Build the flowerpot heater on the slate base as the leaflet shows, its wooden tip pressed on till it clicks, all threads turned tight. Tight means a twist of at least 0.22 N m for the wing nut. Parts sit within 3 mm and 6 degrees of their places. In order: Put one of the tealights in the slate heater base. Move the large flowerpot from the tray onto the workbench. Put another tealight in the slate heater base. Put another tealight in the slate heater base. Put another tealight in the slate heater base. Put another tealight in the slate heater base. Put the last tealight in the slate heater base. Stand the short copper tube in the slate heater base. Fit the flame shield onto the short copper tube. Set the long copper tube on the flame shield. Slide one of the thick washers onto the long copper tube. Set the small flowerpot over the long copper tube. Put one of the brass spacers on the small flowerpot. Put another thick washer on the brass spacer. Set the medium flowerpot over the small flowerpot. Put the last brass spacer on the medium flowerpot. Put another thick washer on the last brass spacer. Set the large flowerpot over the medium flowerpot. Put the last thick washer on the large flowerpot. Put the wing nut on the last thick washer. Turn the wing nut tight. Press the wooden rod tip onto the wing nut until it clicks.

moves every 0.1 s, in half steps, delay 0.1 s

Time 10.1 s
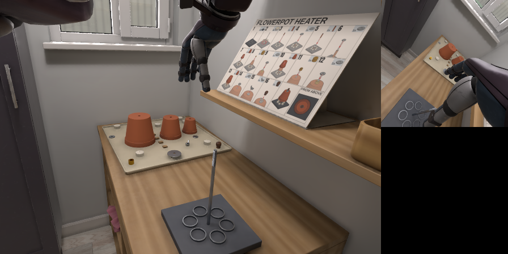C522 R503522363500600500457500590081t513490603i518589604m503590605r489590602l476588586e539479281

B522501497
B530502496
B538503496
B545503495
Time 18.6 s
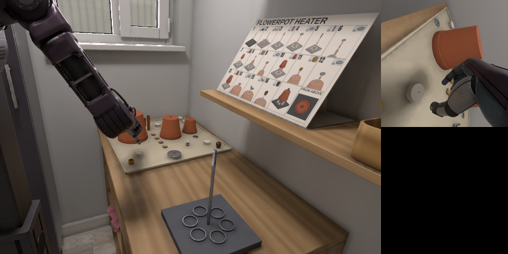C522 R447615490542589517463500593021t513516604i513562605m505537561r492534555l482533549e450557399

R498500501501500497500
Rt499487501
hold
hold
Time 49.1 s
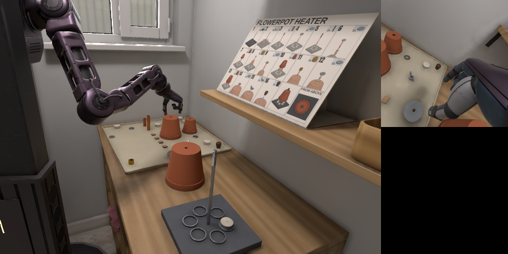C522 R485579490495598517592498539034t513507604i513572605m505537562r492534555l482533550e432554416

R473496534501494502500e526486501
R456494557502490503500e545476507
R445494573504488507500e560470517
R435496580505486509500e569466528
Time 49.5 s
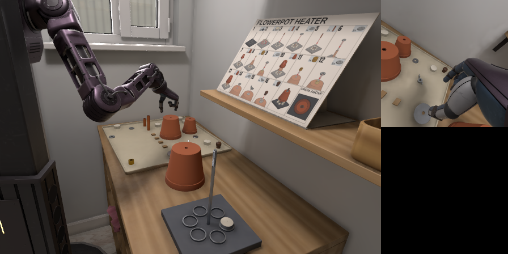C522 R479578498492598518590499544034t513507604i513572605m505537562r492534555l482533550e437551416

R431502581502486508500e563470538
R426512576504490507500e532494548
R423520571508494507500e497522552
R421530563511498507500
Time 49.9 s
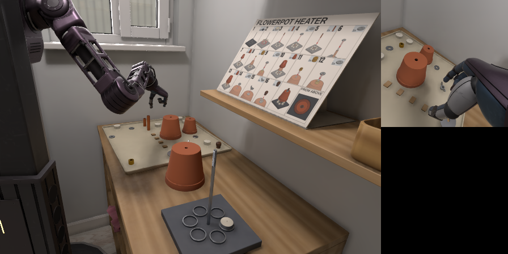C522 R464580514486597520586502551034t513507604i513572605m505537562r492534555l482533550e448547424

R417538556510500506500
R418544554510500506500
R418546554510500506500
R419546553512500505500
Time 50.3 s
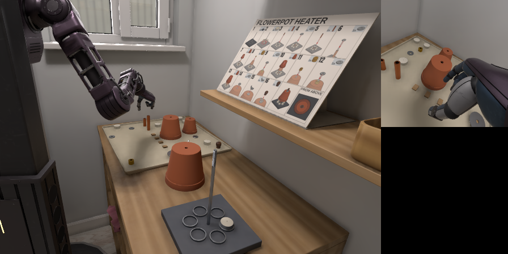C522 R448588526482594527586502551034t513507604i513572605m505537562r492534555l482533550e440556434

R417546552512500505500
R418546551510500506500
R418546551510500506500e440524536
R418546551512500505500e440518536
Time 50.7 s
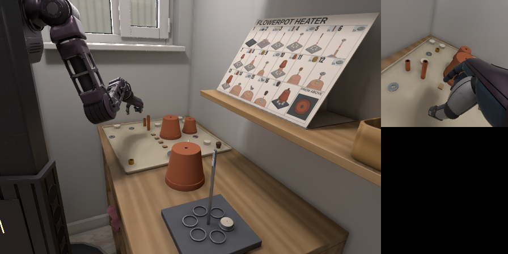C522 R431598538478591534586502551034t513507604i513572605m505537562r492534555l482533550e426564441

R418546551512500505500e453512538
R418546551510500506500e473506545
R420546550510500506500e480502550
R424544548509500504500e484498553
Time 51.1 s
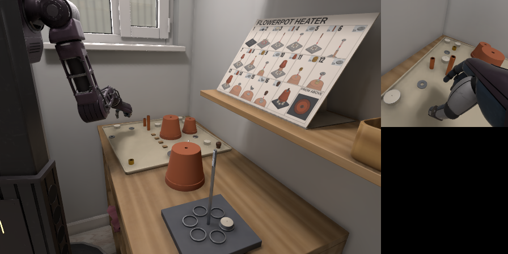C522 R413608549475588541586501551034t513507604i513572605m505537562r492534555l482533550e416566450

R428542543509502504500e488496555
R444532534506502503500e486496545
R461522524505500504500e488498532
R479510512e495498515
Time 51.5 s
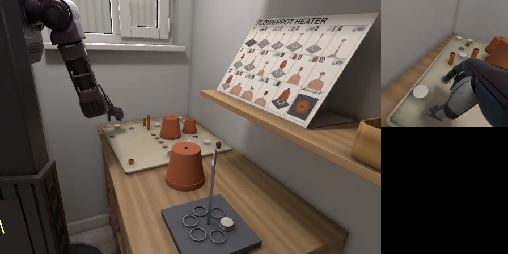C522 R400616558473584546586500551034t513507604i513572605m505537562r492534555l482533550e413566461

hold
hold
hold
hold
hold
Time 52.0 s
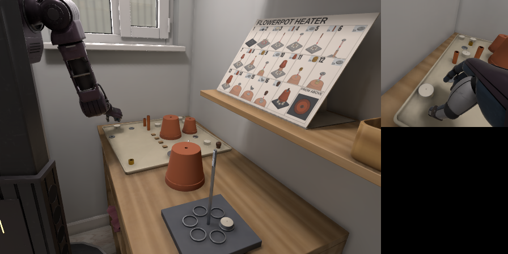C522 R398616559472584547586500551034t513507604i513572605m505537562r492534555l482533550e412566463

R501500497
hold
hold
hold
R498508513e504494519
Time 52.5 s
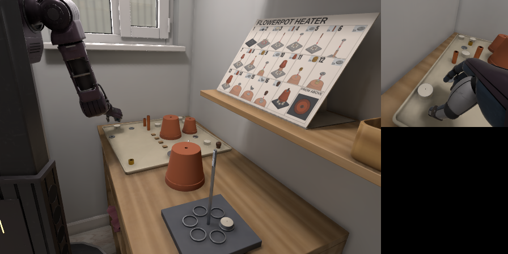C522 R399616558472584547586500551034t513507604i513572605m505537562r492534555l482533550e412566463

R496518530e504488539
R496528546e491486558
R497534555e475482565
R497534548502500499500e469482559
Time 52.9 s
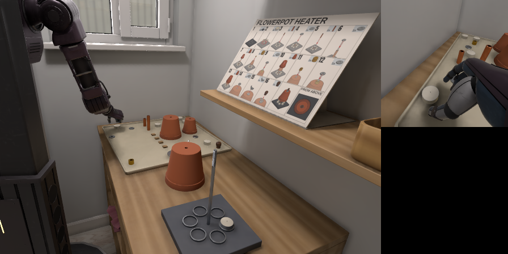C522 R399621565472584547586500551034t513507604i513572605m505537562r492534555l482533550e411564470

R498532529e474484547
R497530511e479488532
R499526503e484492521
R499516498
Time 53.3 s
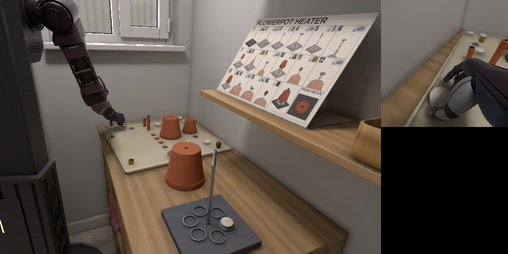C522 R398628571472584547586499551034t513507604i513572605m505537562r492534555l482533550e406560480

hold
hold
R497502499t500506500i500494500
R497504499497500499500
Ri500494500
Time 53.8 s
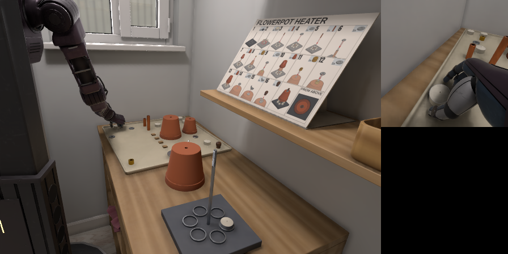C522 R398630571472584547586500551033t513508604i513570605m505537562r492534555l482533550e404560481

Rt500504500i500495500
Rt500504500i500495500
Rt500504500i500496500
Rt500499500i499500500
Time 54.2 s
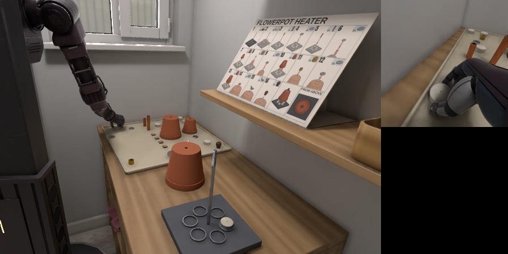C522 R398630571473584546586500551023t513514605i513563605m505537562r492534555l482533550e404560482

Rt500504499i500496499
Rt500509499i501491499m500500498r500500498l500500498
Rt501512498i502489498m500500497l501500498
Rr500500497
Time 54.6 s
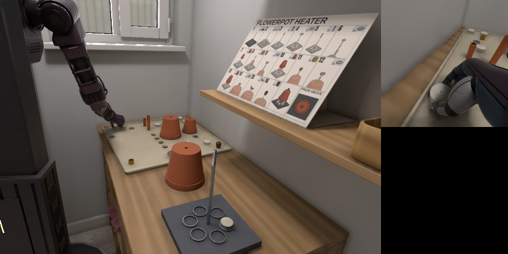C522 R398630571473584546586500551021t513516604i513562605m505537561r492534554l482533549e404560482

R497500499t501513498i501488498m500500497l501500498
Rr500500498
Rt501512498m500500497r500500498l500500498
R499488498r500500498l500500498
R499468498
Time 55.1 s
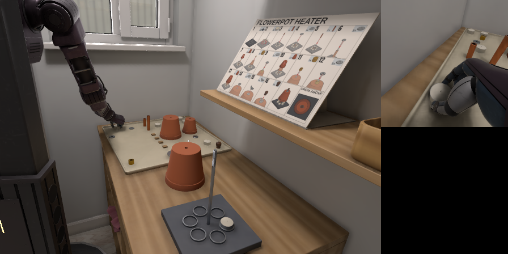C522 R398630571473584546586500551020t513516604i513561605m505537557r492534551l483533546e404560482

R507460484500504500500m500500498r499500498l500500498
R520464454499512503500
R534476426499518503500
R544486408498522501500m500501498r500501499l500501499
